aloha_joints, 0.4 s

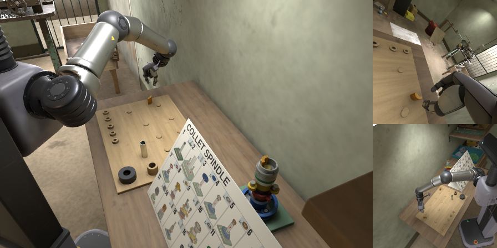R joints 114 -10 -20 66 70 -64 -117, 588 -78 138, 0 0 -100, 21 98 0, 13, tips 13 21 105, 12 58 106, 6 36 62, -8 34 55. Torso joints 846. Base. Camera -314 -621 730, 72 30 -62, 38 -93 -1
[1.995, -0.182, -0.341, 1.144, 1.216, -1.113, -2.034, 0.16, 0.013, 0.021, 0.105, 0.012, 0.058, 0.106, 0.006, 0.036, 0.062, -0.008, 0.034, 0.055, 0.846, 0.000, 0.000, 0.000]

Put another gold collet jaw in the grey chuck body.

[1.786, -0.163, -0.333, 0.847, 1.150, -1.153, -1.985, 0.16, 0.013, 0.021, 0.105, 0.012, 0.057, 0.106, 0.005, 0.037, 0.062, -0.008, 0.034, 0.054, 0.846, 0.000, 0.000, 0.000]
